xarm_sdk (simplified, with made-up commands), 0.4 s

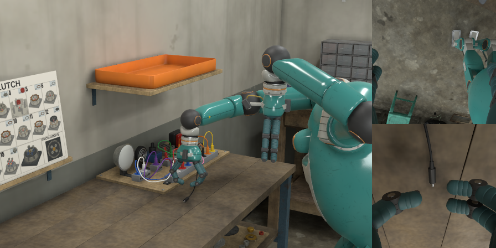R 549 45 57, 1 15 -99, -99 13 1, 26, tips 0 -22 130, 12 22 131, -12 21 130. L 233 371 325, 0 0 -100, 0 -100 0, 126, tips 0 75 145, 12 -74 147, -12 -74 147. Base. Camera 117 1714 752, 24 -93 -26, -97 -25 0
right.set_servo_cartesian([549.2, 44.6, 57.5, 179.5, 8.8, -97.4])
right.set_gripper_position(177)
right.move_thumb(0.0, -22.0, 129.5)
right.move_index(11.5, 21.6, 130.7)
right.move_middle(-11.5, 21.2, 130.3)
left.set_servo_cartesian([232.7, 370.8, 325.0, -180.0, -0.1, -0.1])
left.set_gripper_position(850)
left.move_thumb(0.0, 75.1, 145.4)
left.move_index(11.5, -74.0, 146.6)
left.move_middle(-11.5, -74.0, 146.6)
base.move(0.0, 0.0, 0.0)

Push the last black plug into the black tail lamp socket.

right.set_servo_cartesian([549.5, 43.6, 40.3, 180.2, 9.0, -98.0])
right.move_index(11.5, 21.6, 130.1)
right.move_middle(-11.5, 21.5, 130.3)
left.set_servo_cartesian([232.6, 370.3, 325.2, -180.0, -0.1, 0.0])
base.move(0.0, 0.1, 0.0)
